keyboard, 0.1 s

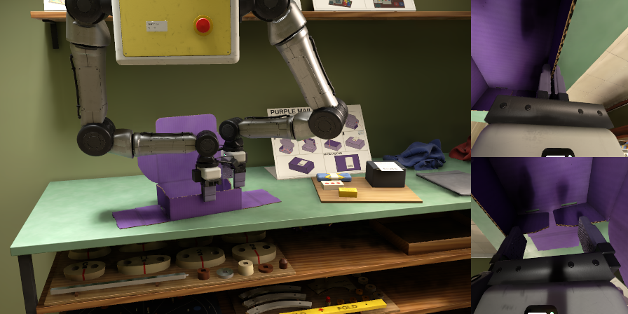R -15 450 1461, -1 100 1, -40 -2 92, 92. L -91 472 1346, 1 100 0, 40 0 -92, 3. Base. Camera 534, 0 25 97, 100 1 0

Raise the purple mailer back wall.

R> f1 w1 x22 L> x3
